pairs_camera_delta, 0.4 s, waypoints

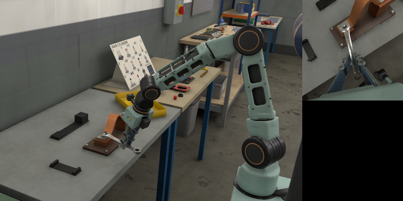R -97 166 1287, -33 74 58, 67 -24 70, 17. Base. Camera 704, 7 -93 -37

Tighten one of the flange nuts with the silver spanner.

position x=-8 y=-1 z=+1 rotation rx=+0.2 ry=+0.8 rz=+0.9 grip=-16
